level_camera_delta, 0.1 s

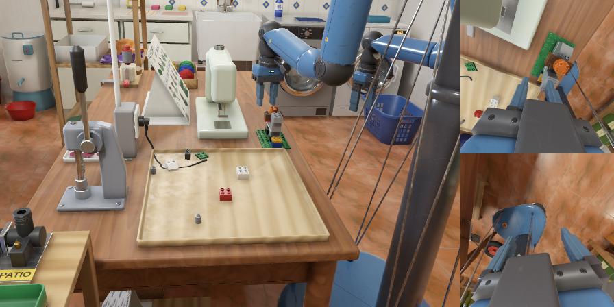R 494 472 1432, 0 100 0, 73 0 68, 94. L 136 438 1331, 0 100 0, 94 0 33, 36. Base. Camera 1353, 2 43 90, 100 -4 0

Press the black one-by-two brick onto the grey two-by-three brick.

R500500499500500500500 L464502447499470501500 B500500500
